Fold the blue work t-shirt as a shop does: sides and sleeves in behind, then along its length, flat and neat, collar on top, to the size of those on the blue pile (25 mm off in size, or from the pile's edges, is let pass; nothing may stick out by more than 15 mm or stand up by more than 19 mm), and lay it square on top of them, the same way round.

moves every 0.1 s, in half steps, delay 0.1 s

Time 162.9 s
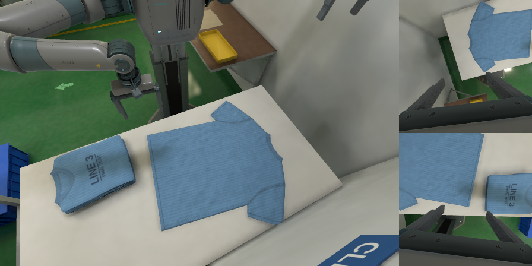C561 R447654357500600500405500469128e362574350 L620579411500600500405500469128e615524495

R465520507
R479512505
hold
hold
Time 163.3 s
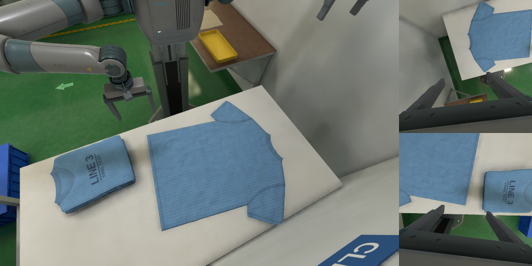C561 R442658358500600500405500469128e359576352 L620579411500600500405500469128e615524495

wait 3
R496498503
hold
R496496503
hold
hold
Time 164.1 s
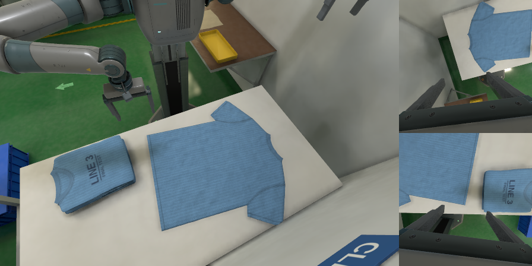C561 R442658358500600500405500469128e358576352 L620579411500600500405500469128e615524495

hold
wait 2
L502502505
L506508510
L514514516
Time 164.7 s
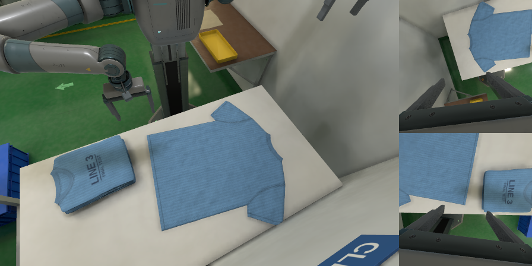C561 R441658358500600500405500469128e358576352 L620580411500600500405500469128e615524495

L521522524e508514515
L527532530e510520521
R498500504 L533542537e511524526
L536552544503500499500e514532530
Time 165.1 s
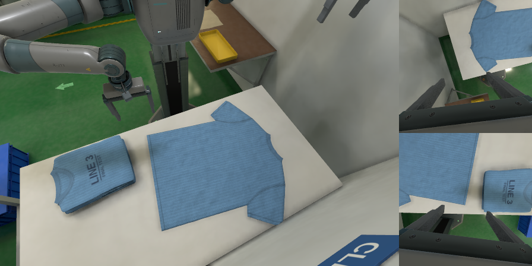C561 R441658358500600500405500469128e358576352 L624584414500600500405500469128e617527498

L539562547e517540532
L539572550504502500500e519548537
L539582552504504502500e521554538
L535594554504506502500e523562539
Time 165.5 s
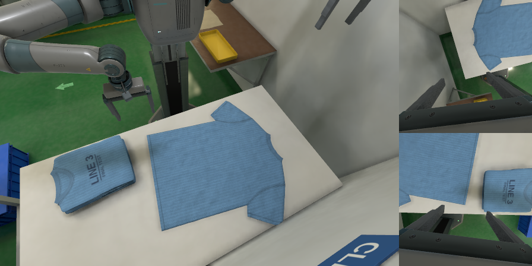C561 R441658358500600500405500469128e358576352 L630594421500600501405500470128e619533504

L529604553503508504500e524568537
L522614550503510504500
L513622545504514505500
L502630539504518505500e527588521
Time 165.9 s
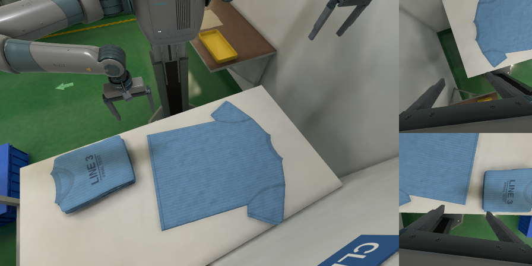C561 R442658358500600500405500469128e358576352 L636613430497600503403498475128e624547512

L491634531504522505500e527594517
L479638523503528506500e529598506
L467640512503532506500e529602501
R497498501 L455640504503536508500e529606488
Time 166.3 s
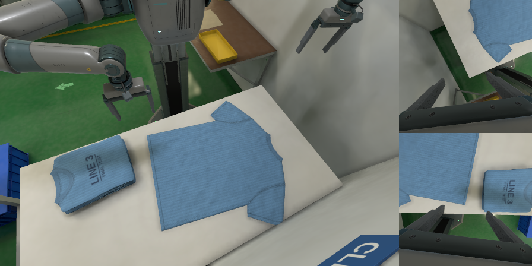C561 R442658358500600500405500469128e358576352 L634632434495600505401495486128e627558514

L443636493501538507500e528608476
L431630485501542507500e526604471
L423624476499546506500e526600459
L415616469497550505500e524596449
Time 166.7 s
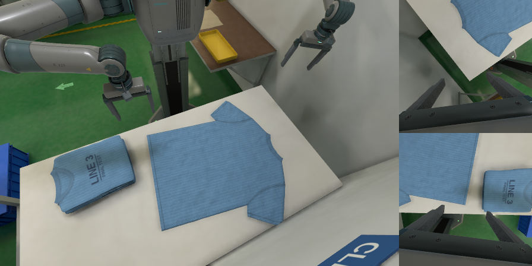C561 R442658358500600500405500469128e358576352 L626654433492599508401491507128e631574513

L408606464495552504500
Re500502500 L404596459495554504500e517584437
L400586457494556503500e516576430
L400574457492556503500e514562426
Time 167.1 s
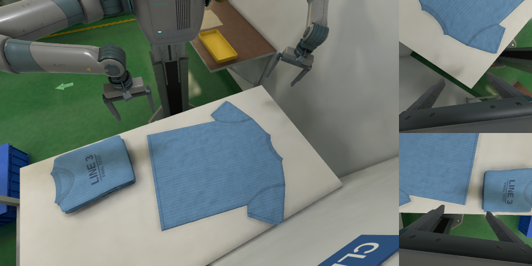C561 R442658358500600500405500469128e358576352 L612672427491599509407489535128e634588505

L402564458492556503500e511552422
L406554460491556500500e508544419
L410546465492556498500e507538418
L413540468492554498500e504532419
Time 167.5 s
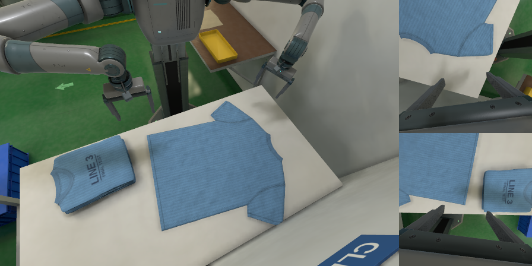C561 R441658358500600500405500469128e358577352 L597682420493600507422490562128e636597493

L420532472492552498500e502524422
L426526477492548498500e499514423
L433520481492546498500e498508429
L442516486493542496500e499504436
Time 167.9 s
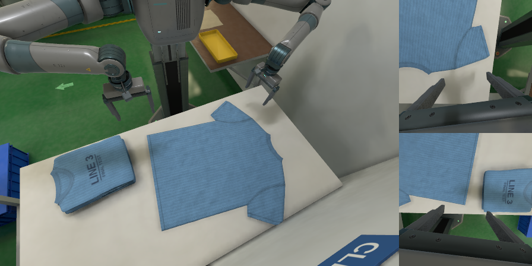C561 R441658358500600500405500469128e358577352 L585688415496600504443494582128e636601481

L450512488495538497500e497502440
L457508491495534497500e496498446
L463506492496530498500e496496451
L471504496496524498500e496494460
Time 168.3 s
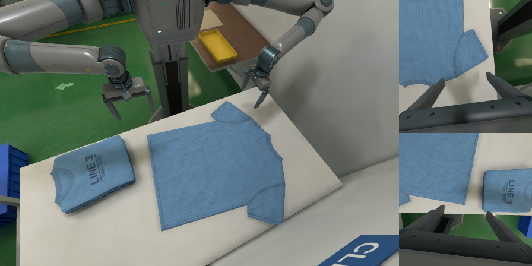C561 R441658358500600500405500469128e358577352 L576690413499600501463498593128e636601469

L475502496496520498500e497496467
L482500500496514498500e497496476
L487500500498510499500
L493500501
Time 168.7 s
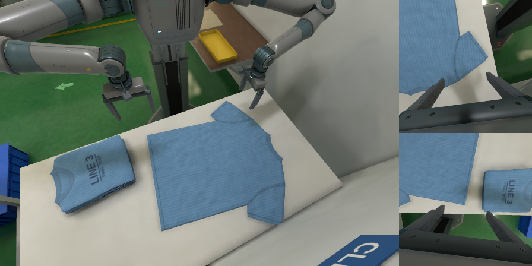C561 R441658358500600500405500469128e358577352 L573691412500600500472500596128e636601466

hold
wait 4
L498496504
hold
hold
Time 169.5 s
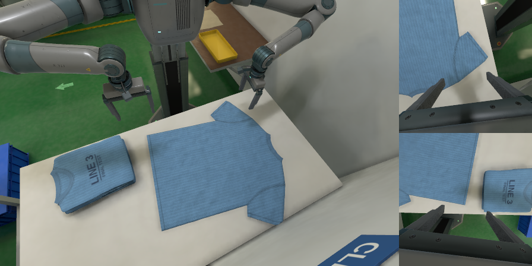C561 R441658358500600500405500469128e358577352 L573691412500600500473500596128e636601465

hold
R499502502500496500492 L498500504500500500492
R498508504500492500485 L495502504500500500485
R499516506500486500500 L494506508
R499526506500480500492 L491510509500500500492
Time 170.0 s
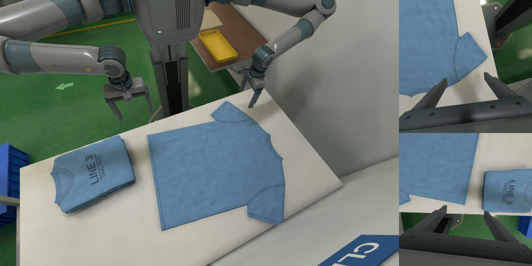C561 R441658358500600500405500468113e358577352 L572691413500600500473500596113e636601465

R498538508500472500500e503516495 L489514512
R497548510500466500493e505522494 L485518515500500500493
R498558512498458499500e508528493 L483522520
R500564513498454499492 L479528523500500500492
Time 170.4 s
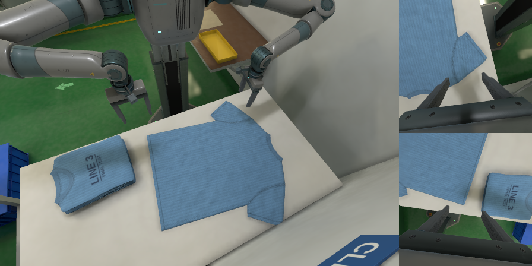C561 R441664359500600500410500456098e358580352 L571693414500600500473500596098e635602465

R497568514500452500500 L478530525
R498570512500452500492 L477534526500500500492
R498570512500452500500 L477534526
R498570512498452499493 L475536526500500500493
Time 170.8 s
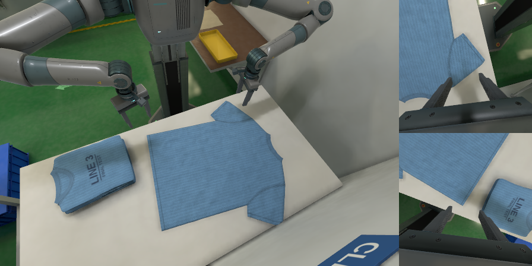C561 R441674361500600500424500435082e360585350 L568698418500600500473500596082e635605464

R498568512498452499500 L475536526
R498570512500452500492 L477536526498502499492
R499568511500452500500e514530491 L478536525
R499570511500452500492e516528490 L478536525500500500492
